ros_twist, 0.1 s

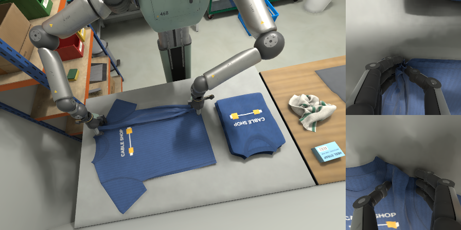R 373 -569 818, 0 0 -100, -100 1 0, 55, tips 0 -37 144, 23 34 146, 0 36 146, -23 35 146. L 389 36 818, 0 -1 -100, 100 -2 0, 8, tips 0 10 142, 23 -11 145, 0 -16 146, -23 -13 145. Base. Camera 817 -100 1709, -43 -1 -90, 18 98 -10

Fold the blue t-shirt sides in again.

right_twist: {linear: {x: 0.000, y: 0.000, z: 0.000}, angular: {x: 0.00, y: 0.00, z: 0.00}}
right_gripper: {position: 0.038}
right_thumb: {thumb_x: 0.000, thumb_y: 0.016, thumb_z: -0.006}
right_index: {index_x: 0.000, index_y: -0.010, index_z: 0.002}
right_middle: {middle_x: 0.000, middle_y: -0.012, middle_z: 0.000}
right_ring: {ring_x: 0.000, ring_y: -0.012, ring_z: -0.001}
left_twist: {linear: {x: 0.000, y: 0.000, z: 0.000}, angular: {x: 0.00, y: 0.00, z: 0.00}}
left_gripper: {position: 0.000}
left_thumb: {thumb_x: 0.000, thumb_y: 0.000, thumb_z: 0.000}
left_index: {index_x: 0.000, index_y: 0.000, index_z: 0.000}
left_middle: {middle_x: 0.000, middle_y: 0.000, middle_z: 0.000}
left_ring: {ring_x: 0.000, ring_y: 0.000, ring_z: 0.000}
cmd_vel: {linear: {x: 0.000, y: 0.000}, angular: {z: 0.00}}
